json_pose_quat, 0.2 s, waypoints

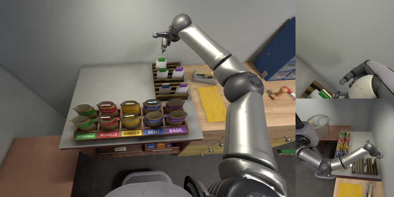R 687 -121 165, 1 17 -98, 100 -6 0, 8, tips 12 25 104, 13 54 105, 6 36 62, -8 34 55. Base. Head -4 57. Camera 121 -7 595, 54 -4 -84, -7 -100 0
{"arm": {"position": [0.687, -0.121, 0.165], "rotation": [0.060, -0.727, -0.682, -0.064], "gripper": 0.008, "thumb": [0.012, 0.025, 0.104], "index": [0.013, 0.054, 0.105], "middle": [0.006, 0.036, 0.062], "ring": [-0.008, 0.034, 0.055]}, "base": [0.000, 0.000, 0.000], "head": [-0.070, 0.994]}

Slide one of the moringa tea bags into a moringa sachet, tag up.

{"arm": {"position": [0.686, -0.121, 0.147], "middle": [0.005, 0.036, 0.062]}}
